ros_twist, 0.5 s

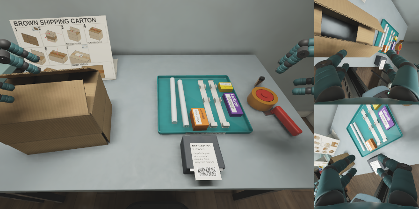R 389 -312 322, 32 46 -83, -47 -69 -56, 49, tips 18 -33 131, 19 33 131, -19 33 131, -19 -33 131. L 372 303 329, 33 -47 -82, 28 -78 56, 87, tips 19 52 131, 19 -52 131, -19 -52 131, -19 52 131. Base. Head 0 52. Camera 127 0 546, 62 0 -79, 0 -100 0

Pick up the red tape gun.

right_twist: {linear: {x: 0.102, y: -0.112, z: -0.086}, angular: {x: 0.25, y: 0.74, z: -1.27}}
right_gripper: {position: 0.049}
right_thumb: {thumb_x: 0.000, thumb_y: 0.000, thumb_z: 0.000}
right_index: {index_x: 0.000, index_y: 0.000, index_z: 0.000}
right_middle: {middle_x: 0.000, middle_y: 0.000, middle_z: 0.000}
right_ring: {ring_x: 0.000, ring_y: 0.000, ring_z: 0.000}
left_twist: {linear: {x: 0.000, y: 0.000, z: 0.000}, angular: {x: 0.00, y: 0.00, z: 0.00}}
left_gripper: {position: 0.088}
left_thumb: {thumb_x: 0.000, thumb_y: 0.000, thumb_z: 0.000}
left_index: {index_x: 0.000, index_y: 0.000, index_z: 0.000}
left_middle: {middle_x: 0.000, middle_y: 0.000, middle_z: 0.000}
left_ring: {ring_x: 0.000, ring_y: 0.000, ring_z: 0.000}
cmd_vel: {linear: {x: 0.000, y: 0.000}, angular: {z: 0.000}}
head: {pan: 0.00, tilt: 0.00}
